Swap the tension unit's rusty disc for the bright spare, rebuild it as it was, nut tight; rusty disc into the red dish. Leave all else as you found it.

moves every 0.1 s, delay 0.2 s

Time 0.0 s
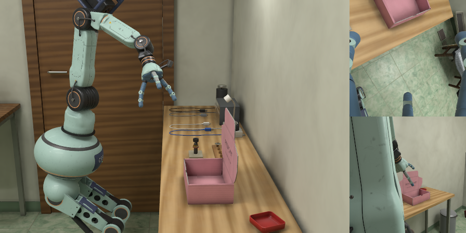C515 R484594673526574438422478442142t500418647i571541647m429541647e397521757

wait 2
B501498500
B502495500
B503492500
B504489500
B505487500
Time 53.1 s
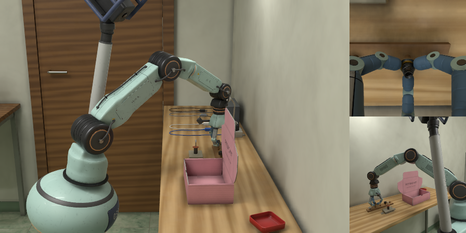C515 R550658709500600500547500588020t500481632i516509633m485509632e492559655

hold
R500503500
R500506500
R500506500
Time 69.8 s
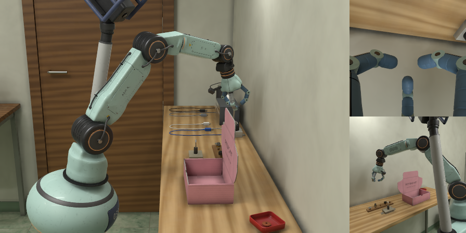C515 R566615703526595515527477593033t500475632i521512633m479512633e482542641

R481545527496507512500
R480545525495507511500
R479544522495507511500
R480541520495506509500
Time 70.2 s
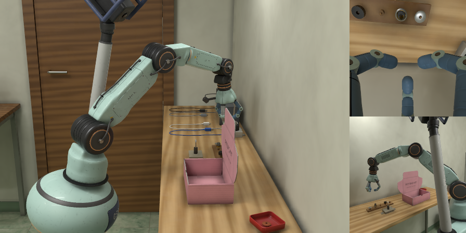C515 R556637716508600505542492590033t500475632i521512633m479512633e488554653

R485532513496504506500
R490523508498502504500
R496511503
R499504500
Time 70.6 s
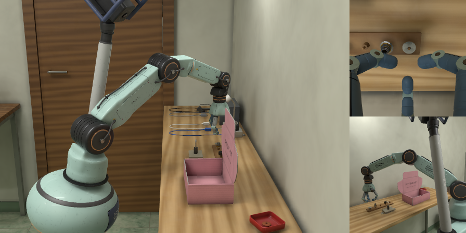C515 R550649720500600500547500588033t500475632i521512633m479512633e491563661

R500500499500500500500
hold
R500501500
R500507500
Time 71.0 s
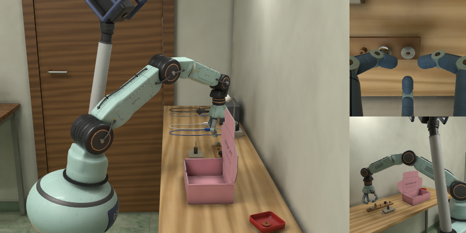C515 R550650720500600500547500588033t500475632i521512633m479512633e491563661

R500514500
R500518500
R499519500
R500517500
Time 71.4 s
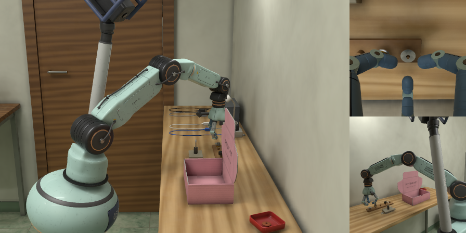C515 R550656720500600500547500588033t500475632i521512633m479512633e492565662

R500513500
R500507500
hold
hold
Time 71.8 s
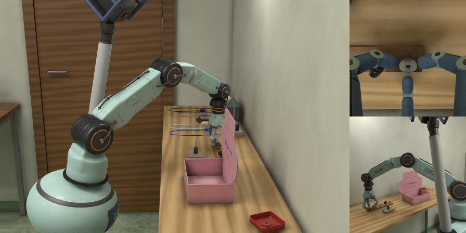C515 R550661720500600500547500588033t500475632i521512633m479512633e493567663

hold
Rt500506500i496497500m504498500
hold
Ri496497500m504498500
Rt500503500i495498500m504497500
Rt500503500i495498500m504497500
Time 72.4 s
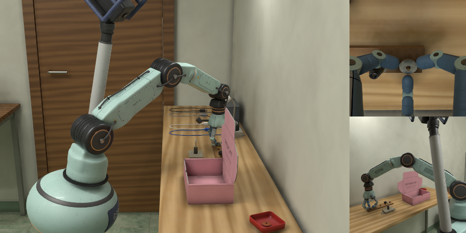C515 R550661720500600500547500588024t500481632i518510633m482510633e493567663

Ri495498500m504498500
Rt500499500i499499499m502500499
Rt500501498i496498497m504498497
Rt500502498i495497496m505497496
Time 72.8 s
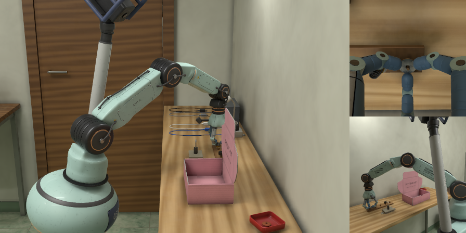C515 R550661720500600500547500588020t500482633i515509634m484509634e493567663

hold
R500498500
R500493500
R500488500i495498497
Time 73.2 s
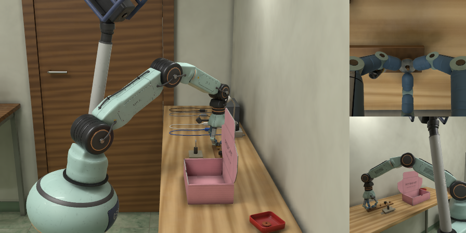C515 R550661720500600500547500588020t500481632i515508633m484509633e493567663

R500487500
R499485499
R497481497
R491479491
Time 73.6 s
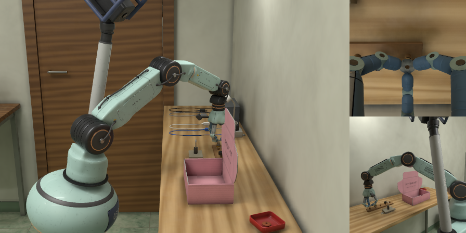C515 R549654720500600500547500588020t500481632i515508633m484509633e491564662

R481480481
R473482473
R470484469
R469488468
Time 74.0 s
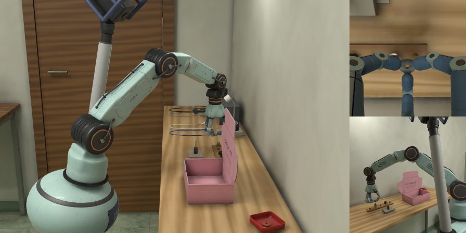C515 R542647713500600500547500588020t500481632i515508633m484509633e486552654

R468492467
R470495469
R473499473
R480503480
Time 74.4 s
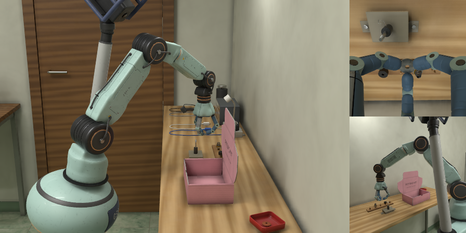C515 R528643697501600500547499588020t500481632i515508633m484509633e476539642

R489506489
R496506495
hold
hold
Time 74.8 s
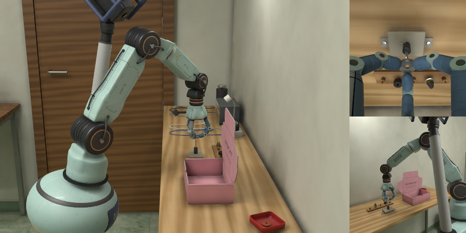C515 R523645692500600500547500588020t500481632i515508633m484509633e473535638

hold
R500501501
R500503501
R500504501
R500504500
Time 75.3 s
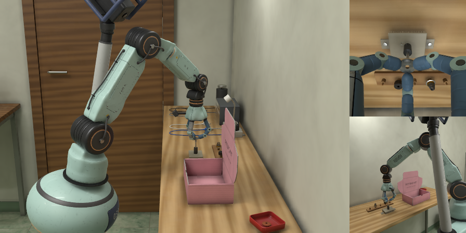C515 R523646692500600500547500588020t500481632i515508633m484509633e473536639

R500503500
hold
hold
hold
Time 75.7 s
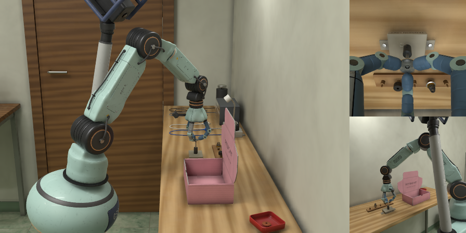C515 R523647692500600500547500588020t500481632i515508633m484509633e474536639

R500505500
R500511500
R500515500
R500516500
R500513500
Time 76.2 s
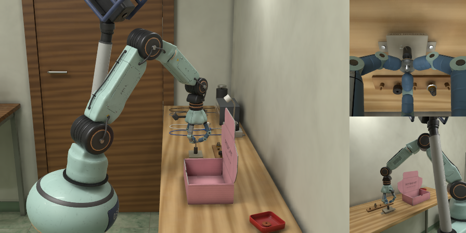C515 R523651692500600500547500588020t500481632i515508633m484509633e475537640

R500509500
R500504500
hold
hold
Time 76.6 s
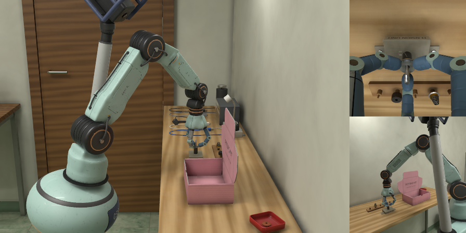C515 R523655692500600500547500588020t500481632i515508633m484509633e477539642

Rt500502499i496498498m504498498
Rt500501499i499499499m501499499
Rt500499500i501501500m499501500
Rt500497500i503502500m497502500
Rt500495500i504503500m495503500
Rt500496500i505503500
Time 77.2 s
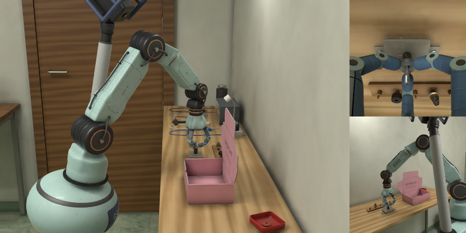C515 R523655692500600500547500588024t500479632i517509633m483510633e477539642

Rt500498500i503502500
hold
R500499500
R500491500
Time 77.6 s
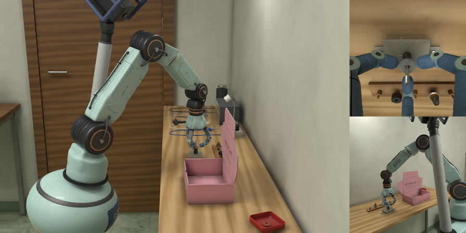C515 R523655692500600500547500588031t500476632i520512633m479512633e476539642

R500482500
R500477499
R502478501
R515484509
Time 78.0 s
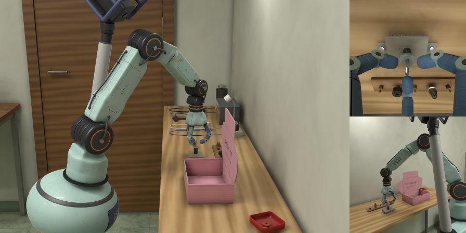C515 R523647692500600500547500588031t500476632i520512633m479512633e474536640

R530491518
R539502523
R541511525
R539520524
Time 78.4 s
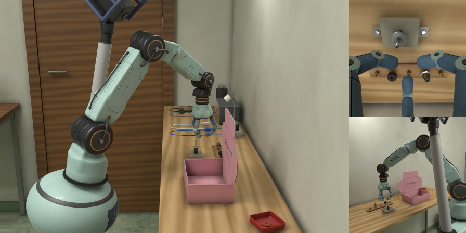C515 R537645701499600500547501588031t500476632i520512633m479512633e479542645

R536525521
R525528515
R513528508
R505522503
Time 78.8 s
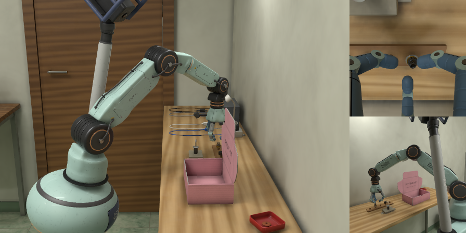C515 R549654708499600499547501588031t500476632i520512633m479512633e490557654

R502515501
R500508500
hold
hold
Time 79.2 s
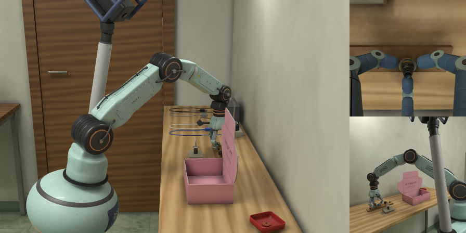C515 R550661709500600500547500588031t500476632i520512633m479512633e492561656

hold
Rt500506500i495497500m505497500
hold
hold
Rt500504500i495497500m505497500
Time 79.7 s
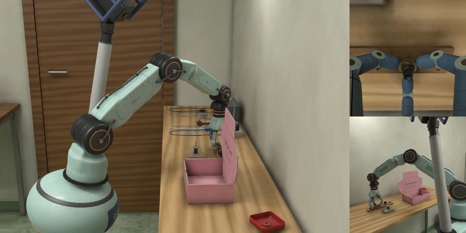C515 R550661709500600500547500588024t500480633i517510633m482510633e492560656

Rt500499500i499499499m501500499
Rt500500498i496498497m504498497
Rt500501498i495497496m505497496
R500496500i496498497m504498497
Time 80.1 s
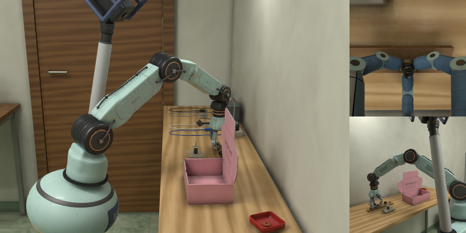C515 R550661709500600500547500588020t500481632i515508632m484509632e492560656

R500490499m504498498
R500487500
R499487500
R497483498
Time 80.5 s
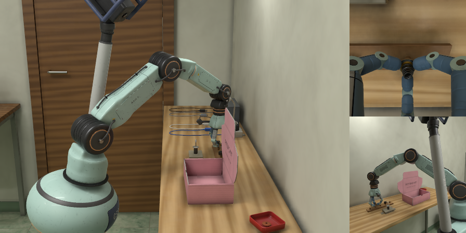C515 R550657709500600500547500588020t500481632i515508632m484509632e492559655

R493478496i498499499m502499499
R481475489
R470476482
R462481477
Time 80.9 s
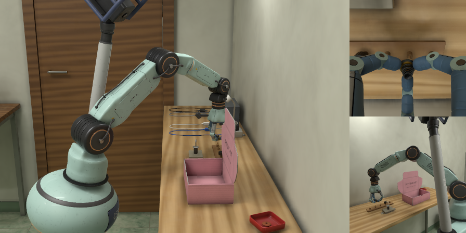C515 R544647705500600500547500588020t500481632i515508632m484509632e487552652

R460487476i497498498m503498498
R462494477
R467499479m504497498
R478504486
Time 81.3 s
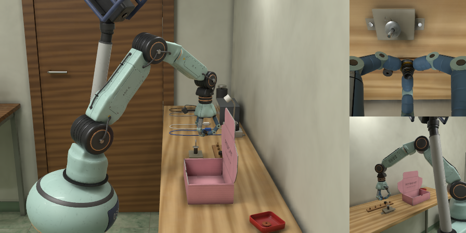C515 R528643695501600500547500588020t500481632i515508632m484509632e476538641

R488507493
R495506498t500503498
hold
hold
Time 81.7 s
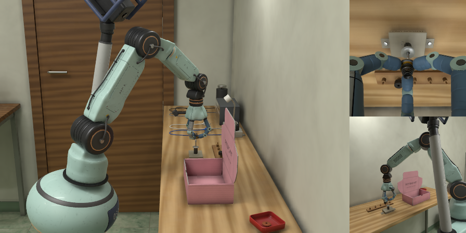C515 R523645692500600500547500588020t500481632i515508632m484508633e473535638

hold
R501501501
R501503501
R501504501
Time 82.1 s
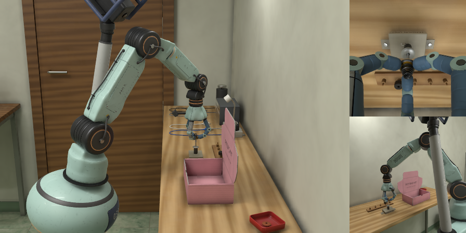C515 R523645692500600500547500588020t500481632i515508632m484509633e473535639

R500504500
R500502500
R500501500
hold
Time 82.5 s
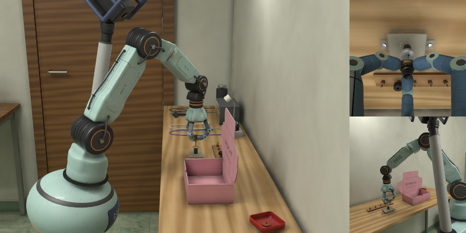C515 R523647692500600500547500588020t500481632i515508632m484509633e474536639

hold
R500508500
R500516500
R500517500
R500514500
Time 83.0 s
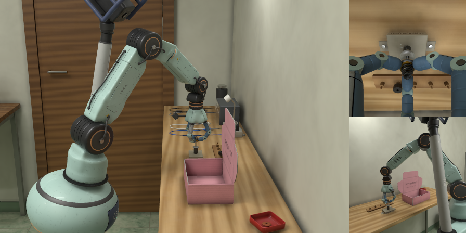C515 R523651692500600500547500588020t500481632i515508632m484509633e475537640

R500508500
hold
hold
hold
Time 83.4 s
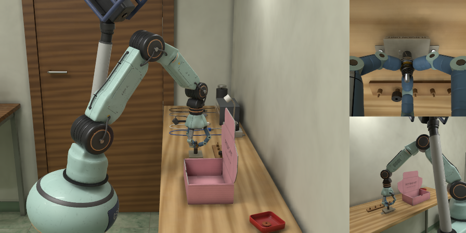C515 R523654692500600500547500588020t500481632i515508632m484509633e476538641

Rt500502499i498498499m502497498
Rt500501500i499499500m501499500
Rt500499500i501501500m499501500
Rt500497500i503502500m497502500
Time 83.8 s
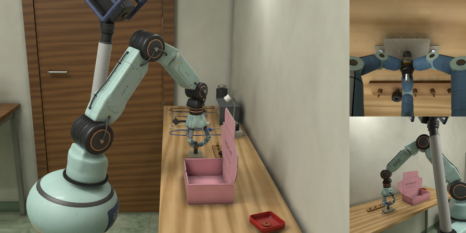C515 R523654692500600500547500588020t500481632i515508633m484508633e476538641

Rt500495500i504503500m496503500
Rt500497500i504503500m496503500
hold
hold
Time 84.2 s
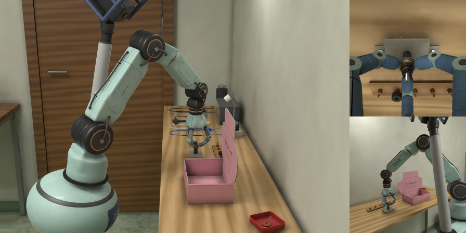C515 R523654692500600500547500588029t500477632i519511632m480511633e476538641

R500499500
R500491500
R500483500
R500480500
R502481499
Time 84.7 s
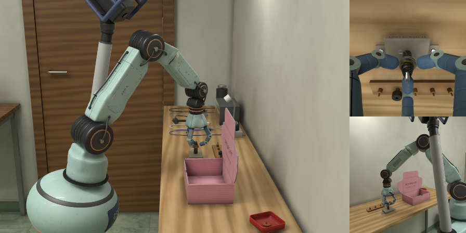C515 R523651692500600500547500588031t500477632i520511632m480512633e475537640

R516486496
R532492493
R542503490
R544512490
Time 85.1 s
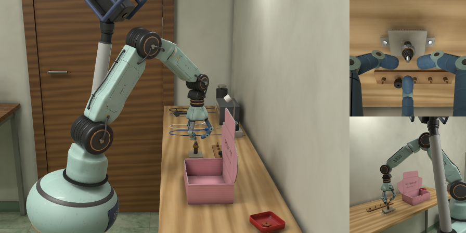C515 R528644691500600500547500588031t500477632i520511632m480512633e476537639

R540521491
R534528492
R523529495
R511525498
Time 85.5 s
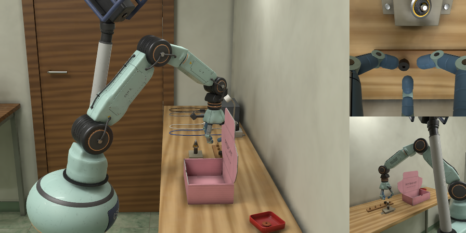C515 R546650688499600500547500588031t500477632i520511632m479512633e487547642

R504519499
R501515499
R500508500
hold
